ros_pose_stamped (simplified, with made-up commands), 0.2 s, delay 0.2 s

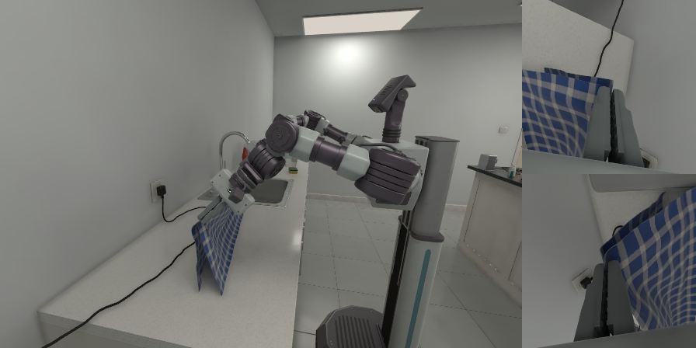R 711 -54 1120, 72 19 -67, -68 -5 -73, 2. L 628 553 1121, 69 30 -66, 72 -12 69, 3. Camera 367 1038 1387, 20 -94 -26, -98 -21 1
right_pose: {position: {x: 0.7110, y: -0.0540, z: 1.1201}, orientation: {x: -0.688, y: 0.603, z: -0.227, w: 0.335}}
right_gripper: {position: 0.0023}
left_pose: {position: {x: 0.6279, y: 0.5526, z: 1.1209}, orientation: {x: 0.642, y: 0.647, z: 0.381, w: 0.153}}
left_gripper: {position: 0.0025}

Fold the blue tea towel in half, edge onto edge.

right_pose: {position: {x: 0.7281, y: -0.0567, z: 1.1594}, orientation: {x: -0.672, y: 0.575, z: -0.277, w: 0.376}}
right_gripper: {position: 0.0000}
left_pose: {position: {x: 0.6318, y: 0.5499, z: 1.1585}, orientation: {x: 0.611, y: 0.645, z: 0.413, w: 0.199}}
left_gripper: {position: 0.0049}
